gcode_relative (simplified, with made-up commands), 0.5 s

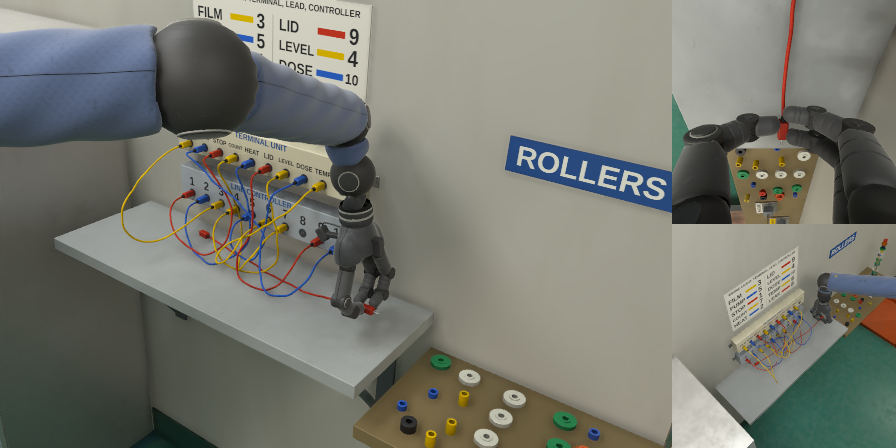R 951 -452 37, 7 -11 -99, 99 14 6, 5, tips 0 -16 159, 15 8 160, -15 14 159. Base. Camera 163 -1105 697, 66 61 -43, 70 -72 5

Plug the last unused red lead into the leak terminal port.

G91 G1 X-24.2 Y-70.1 Z45.0 A-0.1 B-0.3 C17.1 S0.0
